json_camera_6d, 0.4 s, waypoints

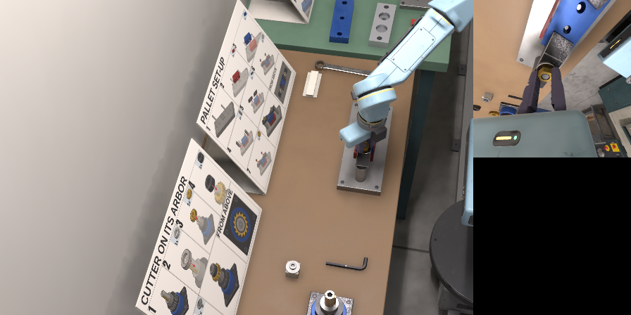R 323 -35 1860, 7 58 81, 87 -43 24, 19. Base. Camera 1617, -7 -58 -81
{"arm": {"position": [0.323, -0.035, 1.860], "rotation": [-0.491, -0.690, 0.532, 0.869, -0.434, 0.239], "gripper": 0.019}, "base": [0.000, 0.000, 0.000]}

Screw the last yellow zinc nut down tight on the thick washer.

{"arm": {"position": [0.324, -0.029, 1.856], "rotation": [0.311, -0.786, 0.534, 0.948, 0.215, -0.235], "gripper": 0.000}, "base": [0.000, 0.000, 0.000]}
